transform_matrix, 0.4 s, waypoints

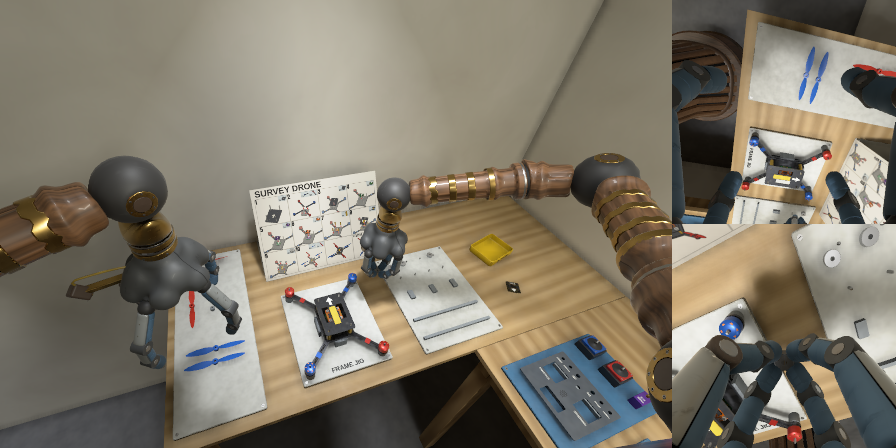R 643 -191 108, 0 -1 -100, -93 -37 0, 14, tips 0 -17 179, 17 0 179, 0 17 179, -17 0 179. L 495 292 320, 0 0 -100, 54 84 0, 150, tips 0 85 179, 85 0 179, 0 -85 179, -85 0 179. Base. Camera 116 170 852, 68 -28 -68, -33 -94 6
right matrix: 0.372 -0.928 0.002 0.643 -0.928 -0.372 -0.006 -0.191 0.006 0.000 -1.000 0.108; gripper: 0.014; thumb: 0.000 -0.017 0.179; index: 0.017 0.000 0.179; middle: 0.000 0.017 0.179; ring: -0.017 0.000 0.179
left matrix: -0.841 0.541 -0.002 0.495 0.541 0.841 0.005 0.292 0.004 0.003 -1.000 0.320; gripper: 0.150; thumb: 0.000 0.085 0.179; index: 0.085 0.000 0.179; middle: 0.000 -0.085 0.179; ring: -0.085 0.000 0.179
base: 0.000 0.000 0.000

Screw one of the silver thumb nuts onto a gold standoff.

right matrix: 0.753 -0.658 -0.008 0.621 -0.658 -0.753 0.000 -0.091 -0.006 0.005 -1.000 0.121; gripper: 0.000; thumb: 0.000 -0.008 0.174; index: 0.005 0.000 0.172; middle: 0.000 0.004 0.172; ring: -0.005 0.000 0.173
left matrix: -0.841 0.541 -0.002 0.495 0.541 0.841 0.004 0.293 0.004 0.002 -1.000 0.320
